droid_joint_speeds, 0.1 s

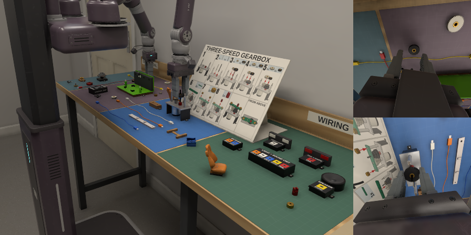R joints 0 50 22 116 -1 -8 -90, 341 -189 102, 0 0 -100, -100 0 0, 34. L joints 20 79 13 53 0 35 -36, 532 363 49, 1 0 -100, -27 -96 0, 43. Torso joints 909. Base. Camera -378 -1159 464, 55 76 -36, 81 -58 1

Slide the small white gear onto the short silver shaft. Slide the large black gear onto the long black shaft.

[0.02, 0.09, 0.01, -0.08, 0.00, -0.02, -0.01, 0.69, 0.00, 0.00, 0.00, 0.00, 0.00, 0.00, 0.00, 0.54, 0.000, 0.000, 0.000, 0.00]
